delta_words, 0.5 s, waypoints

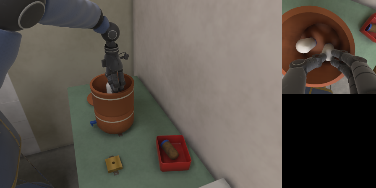R -121 491 783, 0 100 0, 57 0 -82, 11, tips 0 -18 177, 15 15 177, -15 16 177. Base. Camera 761, 1 56 83, 100 -1 0

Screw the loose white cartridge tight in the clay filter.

R left 1 down 6 cw 57 open 2t500500500i500503502m500502502 B500500500
